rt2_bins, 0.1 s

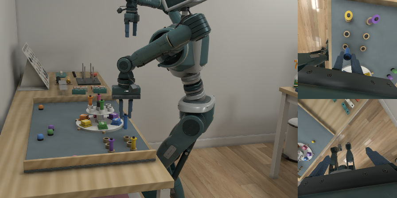R 378 -174 389, 0 0 -100, 0 -100 0, 110. L 141 489 126, 0 0 -100, 89 46 0, 22. Base. Camera -329 1688 557, 29 -92 -27, -95 -31 4

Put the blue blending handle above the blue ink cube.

0 128 128 128 128 128 128 0 139 116 134 128 128 128 224 128 128 128
